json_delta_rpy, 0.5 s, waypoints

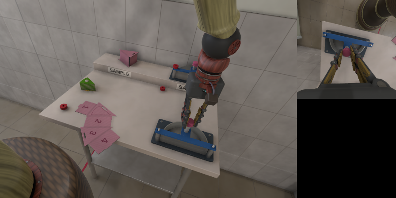R 515 -228 122, 0 0 -100, -53 85 0, 27. Camera 111 -290 515, 66 39 -64, 57 -82 8

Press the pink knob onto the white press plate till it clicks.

{"arm": {"position": {"x": -0.8, "y": 0.5, "z": -13.4}, "grip": 0.00}}
